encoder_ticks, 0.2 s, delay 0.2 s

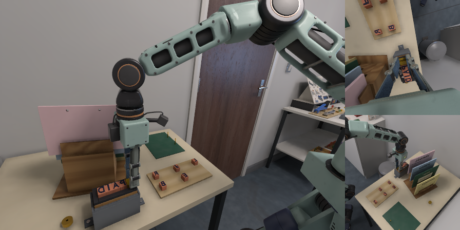R joints 15 51 34 76 -30 62 -16, 623 54 111, -1 0 -100, -64 77 0, 23. Torso joints 334. Base. Camera 480 392 433, 12 -93 -35, -99 -15 7
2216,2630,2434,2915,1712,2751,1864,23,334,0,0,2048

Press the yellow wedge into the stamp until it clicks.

2216,2629,2435,2915,1713,2751,1864,13,334,0,0,2048
